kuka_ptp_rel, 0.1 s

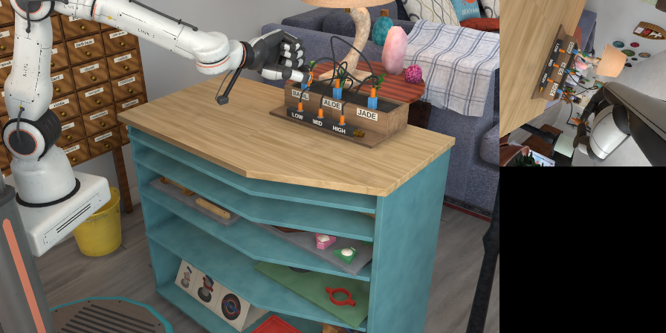R joints 69 10 106 -68 -42 -1, 437 -633 273, 31 -89 -33, 95 32 1, 0, tips 25 51 154, 26 78 157, 9 64 89, -15 61 79, -32 60 72. Torso joints 466. Camera -821 -1060 738, 78 39 -48, 42 -91 -5

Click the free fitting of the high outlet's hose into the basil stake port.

PTP_REL {A1 -1.93, A2 -2.00, A3 1.82, A4 0.35, A5 1.40, A6 -0.67}
